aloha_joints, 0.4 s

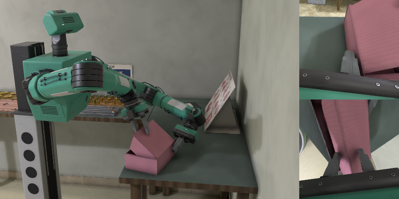R joints 111 35 -115 130 -107 75 19, 490 -131 144, 37 -7 -93, 91 -19 37, 43. L joints 63 13 -70 60 -60 76 -76, 625 -76 46, -41 -76 -51, -91 41 12, 0. Torso joints 592. Base. Camera 843 -1487 714, -22 93 -29, 97 23 -1
[1.101, 0.225, -1.223, 1.045, -1.049, 1.327, -1.335, 0.00, 1.940, 0.607, -2.009, 2.262, -1.861, 1.312, 0.324, 0.39, 0.592, 0.000, 0.000, 0.000]

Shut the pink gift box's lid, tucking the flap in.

[1.100, 0.224, -1.224, 1.045, -1.050, 1.328, -1.335, 0.00, 1.902, 0.562, -2.059, 2.313, -2.046, 1.358, 0.474, 0.38, 0.592, 0.000, 0.000, 0.000]
